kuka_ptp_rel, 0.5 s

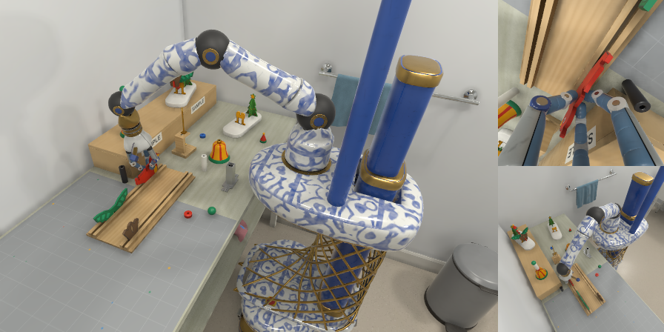R joints -21 55 -5 75 -4 58 21, 576 141 70, -8 -16 -98, 100 -1 -8, 11, tips 0 -14 147, 10 7 147, -12 7 147. Torso joints 531. Base. Camera -36 857 766, 25 -75 -61, -93 -36 6

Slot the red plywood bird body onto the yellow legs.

PTP_REL {A1 0.01, A2 1.60, A3 0.02, A4 -0.16, A5 0.02, A6 -1.43, A7 0.17}
GRIP(2.1)
SET_thumb({thumb_x 0.0, thumb_y 2.7, thumb_z -1.0})
SET_index({index_x -3.0, index_y -2.3, index_z -1.1})
SET_middle({middle_x 3.0, middle_y -1.2, middle_z -0.4})
